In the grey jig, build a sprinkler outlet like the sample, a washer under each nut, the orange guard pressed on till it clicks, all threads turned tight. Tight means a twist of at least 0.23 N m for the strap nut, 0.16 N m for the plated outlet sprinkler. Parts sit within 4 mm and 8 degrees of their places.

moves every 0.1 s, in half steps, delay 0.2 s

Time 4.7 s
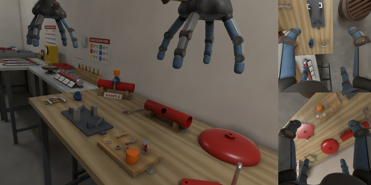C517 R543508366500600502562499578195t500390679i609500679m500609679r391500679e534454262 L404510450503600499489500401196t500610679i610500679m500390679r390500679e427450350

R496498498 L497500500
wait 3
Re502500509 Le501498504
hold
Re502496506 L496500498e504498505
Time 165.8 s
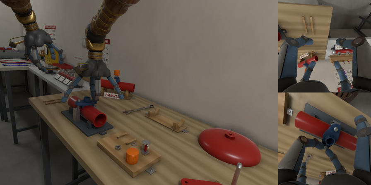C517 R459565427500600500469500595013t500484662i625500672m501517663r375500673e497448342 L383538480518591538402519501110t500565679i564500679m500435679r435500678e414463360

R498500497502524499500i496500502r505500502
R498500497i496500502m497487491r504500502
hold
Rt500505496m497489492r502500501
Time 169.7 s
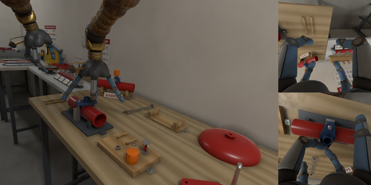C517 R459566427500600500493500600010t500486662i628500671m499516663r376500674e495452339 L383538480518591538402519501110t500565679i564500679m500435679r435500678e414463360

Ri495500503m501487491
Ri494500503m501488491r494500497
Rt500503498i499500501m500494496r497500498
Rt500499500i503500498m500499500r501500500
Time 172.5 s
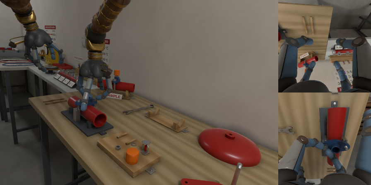C517 R459566428500600500401500511013t500484662i641500662m500516662r359500662e499438350 L383538480518591538402519501110t500565679i564500679m500435679r435500678e414463360

R499500496500596500500i492500505m499493495r506500504
R498500497500598500500t500505496i493500504m500491494r507500504
R498500497500600500500i494500504r508500505e487536477
R498500497502600499500t500506496i493500504m500490493r508500505
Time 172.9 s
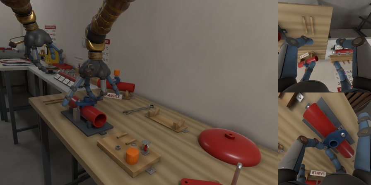C517 R459566427500600500435500576013t500484662i632500669m500517663r367500667e498445345 L383538480518591538402519501110t500565679i564500679m500435679r435500678e414463360

R498500497502584499500i493500504m500489492r508500504
R498500497500544500500t500507496i494500503m499488491r506500503
Ri494500503r506500503
hold
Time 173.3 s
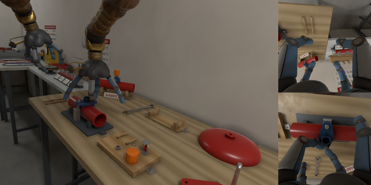C517 R459566427500600500502500600013t500484662i623500674m500517663r376500673e495453339 L383538480518591538402519501110t500565679i564500679m500435679r435500678e414463360

Rt500506496i496500502m499487491r504500502
R497500500502500499500t500504498i499500500m500492495r501500500
Rt500501499i502500499m500499499r499500499
R496500498500484500500t500499500m500501500r497500499e501488512
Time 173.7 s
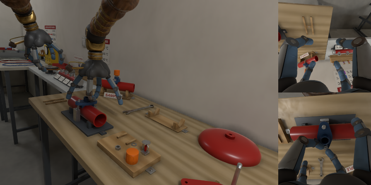C517 R459566427500600500507500600013t500485662i617500676m500517663r382500676e494454338 L383538480518591538402519501110t500565679i564500679m500435679r435500678e414463360

R497500500500442500500t500498500m500502500
R497500500500408500500t500497500m501503500e513464530
R498500501500400500500t500497500m500503500
R498498501498400501500t500497500i509500495r492500495
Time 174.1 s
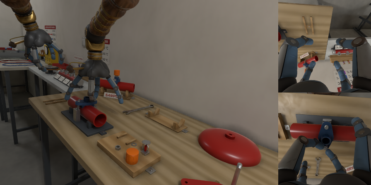C517 R459566427501600500488500599015t500484662i619500676m500518663r380500675e495451340 L384538480518591538402519501110t500565679i564500679m500435679r435500678e414463360

R497496500498400501500t500497501i516500490r484500490e505462534
R497496500500400500500i516500490r484500490
R497498500500402500500i514500490r485500490
R496498498500406500500i511500492r489500492e501470527
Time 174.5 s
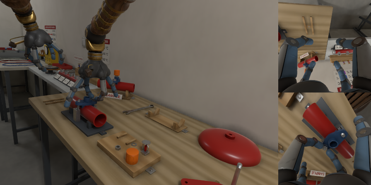C517 R459566427500600500421500562021t500480662i627500671m500521663r372500671e498443347 L383538480518591538402519501110t500565679i564500679m500435679r435500678e414463360

R497498500500436500500i508500494r493500494
R499498498500472500500i506500496
Rr497500497
R499498498500500500500i501500499r495500496
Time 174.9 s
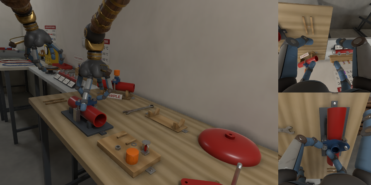C517 R459566428501600500400501500022t500479663i643500660m500521663r357500660e499436352 L383538480518591538402519501110t500565679i564500679m500435679r435500678e414463360

hold
Ri502500498r498500498
Rt500502500i502500498m500498500
R500498497t500505500m500495500
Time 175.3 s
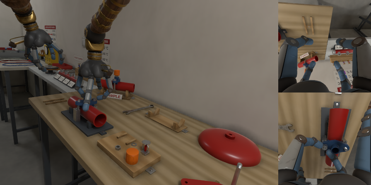C517 R458566428500600500400500497022t500479663i644500660m500521663r354500658e499436352 L383538480518591538402519501110t500565679i564500679m500435679r435500678e414463360

R502498499500498500500t500505500m500495500
Rt500505500m500494500
R499498498500502500500t500502499m500496498r501500501
Rt500503498i499500500m500494496r505500504
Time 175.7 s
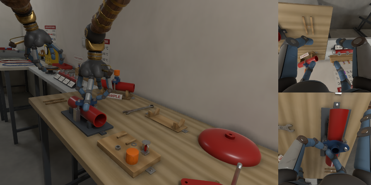C517 R459566428500600500400500496014t500483663i643500660m500517663r354500658e499436352 L383538480518591538402519501110t500565679i564500679m500435679r435500678e414463360

R499500498500502500500i497500502r507500506
R499500498500534500500t500504498i497500502m500494496r508500506
R499500498500574500500i499500501m500493495r508500506e496524485
R499500496500594500500i501500499m500494496r508500505
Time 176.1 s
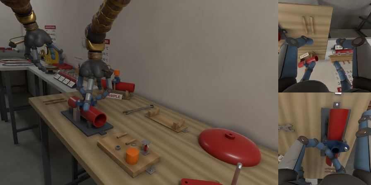C517 R459566428500600500400500498011t500485663i638500664m500516663r359500661e499436351 L383538480518591538402519501110t500565679i564500679m500435679r435500678e414463360

R499500496502598499500i503500498r506500504
R499500496502598499500i502500498r503500502e492532476
R499500496500598500500t500504497i499500500m499493495r502500502
R498502497500598500500i498500502m499492495r503500502e486536478
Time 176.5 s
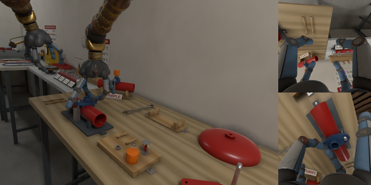C517 R459566428500600500419500559010t500485663i636500666m500515663r368500668e498443346 L383538480518591538402519501110t500565679i564500679m500435679r435500678e414463360

R498502497500600500500t500505496i494500504m499491494r505500503
R498502497500592500500i493500505r505500503e483536478
R498502497502554499500m499489493r506500503
Rt500506497i495500503m500488492r506500503
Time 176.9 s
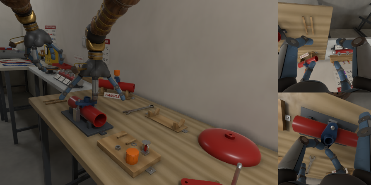C517 R459566427500600500483500599010t500486662i634500667m500516663r371500670e496450341 L383538480518591538402519501110t500565679i564500679m500435679r435500678e414463360

Rt500506496i496500502m500488491r506500503
Ri495500502m499487491r505500503
R499498498500500500500i495500503m499488491r505500502
Ri493500503r504500502
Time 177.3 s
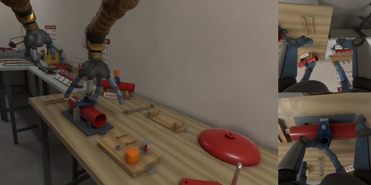C517 R459566427500600500508500600010t500486662i626500672m500516664r378500674e495453339 L383538480518591538402519501110t500565679i564500679m500435679r435500678e414463360

hold
hold
R499500498t500505497i498500501m500490493
R499502498500494500500t500502499i501500500m500496498
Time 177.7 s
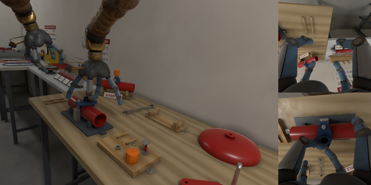C517 R459566427500600500508500600010t500486662i619500676m500516663r383500677e495453338 L383538480518591538402519501110t500565679i564500679m500435679r435500678e414463360

R499502498499456498500t500499500m500501500
R499502498499416498500t500498500e509468528
R497502500498400501500t500497500m500502500
R497500500498398501500t500497500m501503500e510462533
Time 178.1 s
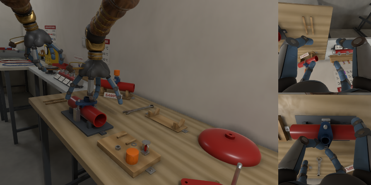C517 R459566427501600500493500600010t500486662i619500676m500516663r384500677e495452340 L383538480518591538402519501110t500565679i564500679m500435679r435500678e414463360

R497498500500400500500t500495500i504500498m501505500r496500498
R497496500500400500500i515500491r484500491e505464529
R496496498500400500500i517500490m500503499r483500490
R497498500500402500500t500499501i516500489m500501500r484500490
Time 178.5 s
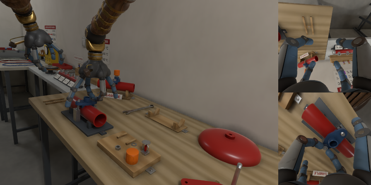C517 R459566428501600500425501566019t500481662i620500675m500520663r383500677e498443346 L383538480518591538402519501110t500565679i564500679m500435679r435500678e414463360

R496500498498426501500i513500490r486500490e498478524
R499498498500464500500i509500492m500499500r489500492
R500498500500488500500i506500495r492500494
R499498498r496500496
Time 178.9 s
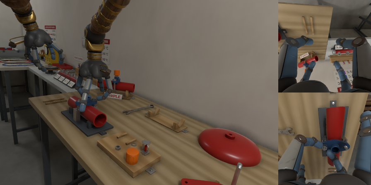C517 R459566427500600500400500502024t500479663i639500663m500522663r363500664e499437351 L383538480518591538402519501110t500565679i564500679m500435679r435500678e414463360

Ri502500499r498500498
Rr499500499
Rr497500497
Rt500505500m500495500
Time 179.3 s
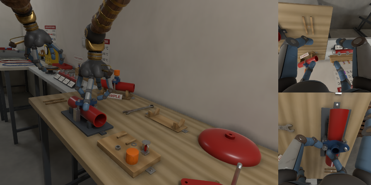C517 R459566428500600500400500496023t500479663i646500658m500521663r357500660e499436352 L383538480518591538402519501110t500565679i564500679m500435679r435500678e414463360

hold
Rt500505500m500495500
Rt500501499m500498499
Rt500503497i498500502m500495496r498500498
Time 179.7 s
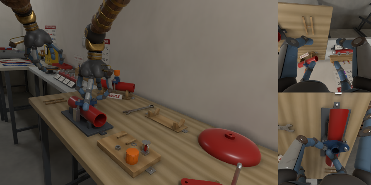C517 R459566428500600500400500497016t500482663i646500658m500518663r358500661e499436352 L383538480518591538402519501110t500565679i564500679m500435679r435500678e414463360

Ri495500504r501500501
R499498498500522500500i494500505m500495497r502500502
R499498498500564500500t500503499i494500505m500494497r502500502
R500500497502590499500t500504498i492500506m500494496r503500503e494530479
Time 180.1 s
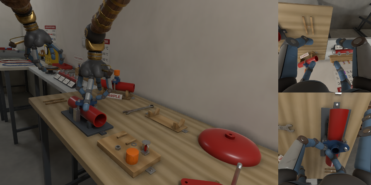C517 R459566428500600500400500499013t500484662i642500661m500517663r360500663e499436352 L383538480518591538402519501110t500565679i564500679m500435679r435500678e414463360

R499500496502596499500i492500506m499494496r504500503
R499500496500598500500t500505497m499493495r503500502e491532479
R499500496500598500500i495500503m499493496r504500503
R498500497502598499500i495500503m499492495r505500503
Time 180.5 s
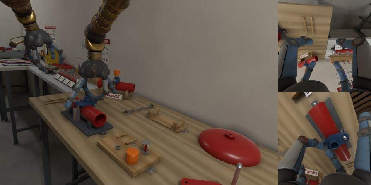C517 R459566427500600500422500562011t500485662i634500667m500515662r364500666e498442347 L383538480518591538402519501110t500565679i564500679m500435679r435500678e414463360

R498502497502598499500t500506496i495500503m499491494r506500504e486538475
R499502496500598500500i493500504m499490493r505500503
R498500497500566500500t500506496i493500504m499489493r507500504
R498502497500524500500i494500503
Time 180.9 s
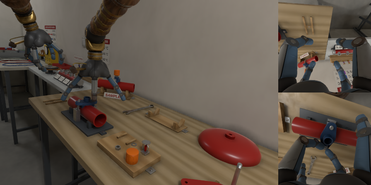C517 R459566427500600500487500599011t500486662i628500671m500516662r370500670e496450341 L383538480518591538402519501110t500565679i564500679m500435679r435500678e414463360

Ri495500503m499488492r506500503
Ri495500502r506500503
R499498498500500500500
Ri497500501r505500502
hold
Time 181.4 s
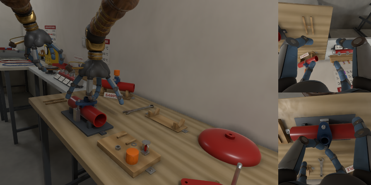C517 R459566427500600499508501600010t500486662i620500676m500516662r378500674e494453339 L383538480518591538402519501110t500565679i564500679m500435679r435500678e414463360

Ri498500501r504500501
Rm499489492r502500501
R499500498t500503498i499500500m500495497r500500501
R499502498t500499500i501500499m501500500r498500500
R498490497m500501500r499500499
R498472497502498499500t500498500m500502500
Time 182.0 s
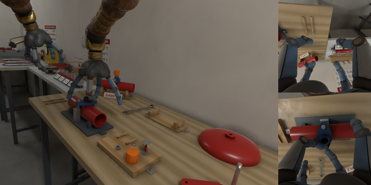C517 R459566427500600499508501600010t500485662i615500677m500516663r383500677e494453339 L383538480518591538402519501110t500565679i564500679m500435679r435500678e414463360

R499466498t500497500m500503500
R499472498t500494500i512500494m500505500r487500493
R499482498i516500491r480500488
R497488500t500497501i521500487
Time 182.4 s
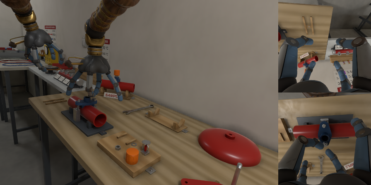C517 R459560427501600500507500600016t500483662i617500676m500518663r383500676e496452337 L384538480518591538402519501110t500565679i564500679m500435679r435500678e414463360

Ri517500488r487500491
Ri512500491r491500494
Ri507500495r493500495
Ri504500497r495500496
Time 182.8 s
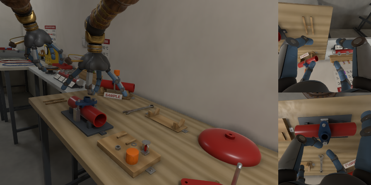C517 R459558427500600500507500600023t500478663i640500662m500521663r362500663e497451337 L383538480518591538402519501110t500565679i564500679m500435679r435500678e414463360

Rr497500497
R511494484
R531490461500502500500e527490467
R554490439500512500500r499500499e537492439
R569494420500524500500e537500414
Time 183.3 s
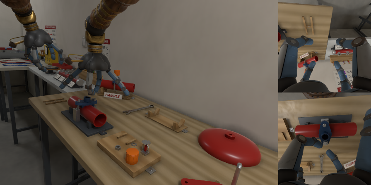C517 R460558426501600500507500600023t500478663i646500658m500521663r355500658e498451336 L383538480518591538402519501110t500565679i564500679m500435679r435500678e414463360

R578496408498534501500e535504398
R583498404498538501500e529504393
R581498405500540500500e522502393
R580500407500542500500e514498396
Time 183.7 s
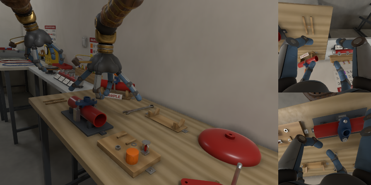C517 R475557409500600500524500597023t500478663i646500658m500521663r354500657e507450317 L384538480518591538402519501110t500565679i564500679m500435679r435500678e414463360

R581502405497542500500e508498401
R583504407497540500500e501498406
R571524418499536498500e490508424
R554554436499532498500e481520452
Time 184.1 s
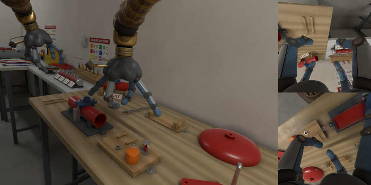C517 R494557388500600501554500584023t500478663i646500658m500521663r354500657e510450291 L384537480518591538402519501110t500565679i564500679m500435679r435500678e414463360

R531566461498520501500
R509560486499508498500
R500544500
R495526504
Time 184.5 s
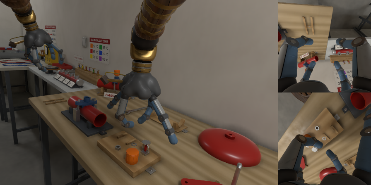C517 R507567374499600500572500570023t500478663i646500658m500521663r354500657e507454279 L384537480518591538402519501110t500565679i564500679m500435679r435500678e414463360

R496510501
R496504498500500500500
hold
hold
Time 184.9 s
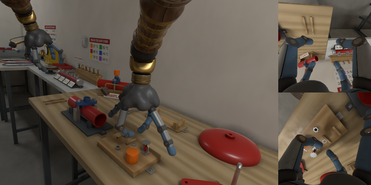C517 R507574374500600500572500569023t500478663i646500658m500521663r354500657e504457280 L384538480518591538402519501110t500565679i564500679m500435679r435500678e414463360

hold
hold
hold
hold
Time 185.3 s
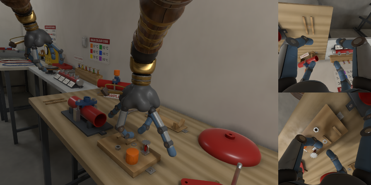C517 R507575373500600500572500569023t500478663i646500658m500521663r354500657e504457280 L384537480518591538402519501110t500565679i564500679m500435679r435500678e414463360

R496498501
hold
R497498502
hold
hold
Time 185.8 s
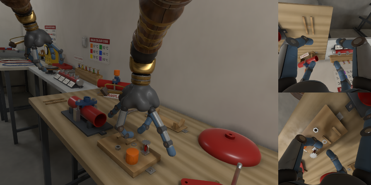C517 R507575374500600500572500569023t500478663i646500658m500521663r354500657e504458280 L384538480518591538402519501110t500565679i564500679m500435679r435500678e414463360

R497502500
R496516498
R498530497
R499532498
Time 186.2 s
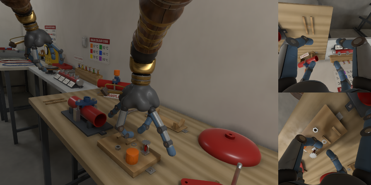C517 R507575374500600500572500569023t500478663i646500658m500521663r354500657e504458281 L384538480518591538402519501110t500565679i564500679m500435679r435500678e414463360

R497528500e494508515
R497520500
R497514500
R497508500
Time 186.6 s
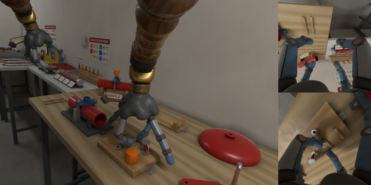C517 R507582374500600500572500569023t500478663i646500658m500521663r354500657e502460283 L384537480518591538402519501110t500565679i564500679m500435679r435500678e414463360

R497504500
hold
hold
Rm500501501
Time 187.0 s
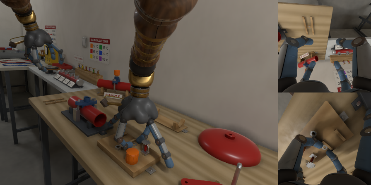C517 R507584374500600500572500569023t500479663i646500658m500521662r354500657e501461284 L384537480518591538402519501110t500565679i564500679m500435679r435500678e414463360

hold
Rt500502501m500498501
Rt500504501m500496501
Rt500505500m500495500
Rt500501499m500498499r500500501
Rt500503498i496500503m500495497r503500503
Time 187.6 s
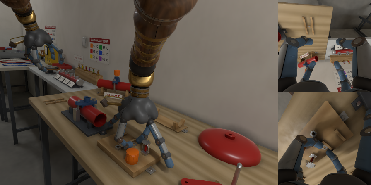C517 R507584374500600500572500569019t500481663i646500658m500519663r354500657e501461284 L384538480518591538402519501110t500565679i564500679m500435679r435500678e414463360

Ri493500506r508500506
Ri492500506r508500506
Ri492500506r508500506
R497498500i492500506r508500506
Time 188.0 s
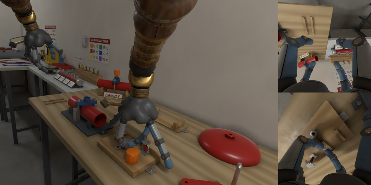C517 R507585374500600500572500569012t500484661i642500661m500516661r358500660e501461284 L384538480518591538402519501110t500565679i564500679m500435679r435500678e414463360

R497488500i492500505r508500505
R497476500i492500505m500496498r508500505
R497466500i492500505r508500505
R497464500i492500505
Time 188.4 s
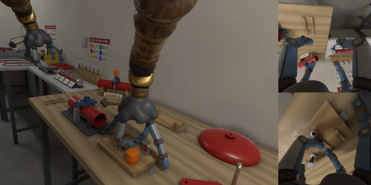C517 R507584374500600500572500569012t500484662i632500668m500516662r368500668e502461283 L384538480518591538402519501110t500565679i564500679m500435679r435500678e414463360

R497472500r506500504
R497484500
R498490501
R498494501
